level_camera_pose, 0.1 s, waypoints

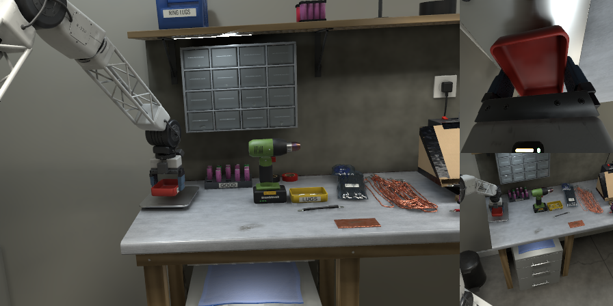R -237 444 1483, 0 100 0, 98 0 -20, 85. Camera 504, -1 22 97, 100 5 0
R441611621500600500598500480085

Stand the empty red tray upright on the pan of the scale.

R441612621500600500598500481081
